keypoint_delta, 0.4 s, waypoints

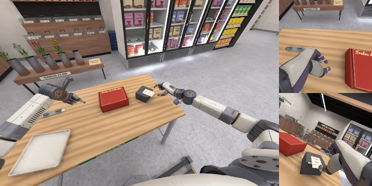R 133 478 521, -58 71 40, -42 -68 60, 32, tips 15 14 124, 15 80 126, 6 43 74, -10 40 66, -21 39 60. L -409 509 442, 48 86 16, 74 -31 -59, 5, tips 15 -32 125, 16 -61 126, 6 -44 74, -10 -40 66, -21 -39 59. Base. Head -13 44. Camera 628, 0 69 72, 100 0 0

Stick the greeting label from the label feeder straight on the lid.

R528514506484485513484483495t500500500m500500500r500500500l501500499 L500501502504499496497502501t500501500i500500500m500500500r500500500l500500500 B500500500 E501500
